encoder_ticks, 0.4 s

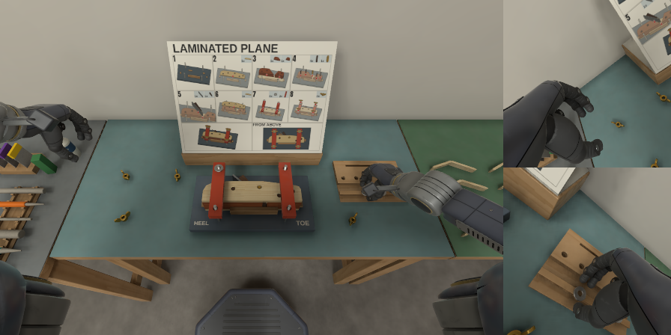R joints 87 71 -121 103 34 -36 46, 432 -336 32, 0 0 -100, 100 0 0, 30, tips 15 24 125, 23 69 126, 6 69 126, -10 40 66, -21 39 60. L joints 89 63 -68 113 63 -83 12, 430 377 243, 0 0 -100, -100 1 0, 43, tips 15 -18 125, 24 -75 126, 6 -76 125, -10 -40 66, -21 -39 59. Torso joints 679. Base. Head 0 57. Camera 102 0 667, 54 0 -84, 0 -100 0
3037,2854,669,3224,2431,1639,2575,30,15,24,125,23,69,126,6,69,126,-10,40,66,-21,39,60,3056,2768,1277,3334,2763,1105,2187,43,15,-18,125,24,-75,126,6,-76,125,-10,-40,66,-21,-39,59,679,0,0,2048,2049,2699

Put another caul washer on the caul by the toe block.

3034,2840,657,3208,2409,1650,2586,30,15,24,125,23,69,126,6,69,126,-10,39,66,-21,39,60,3055,2769,1279,3334,2765,1104,2187,43,15,-18,125,24,-75,125,6,-75,125,-10,-40,66,-21,-39,58,679,0,0,2048,2049,2699
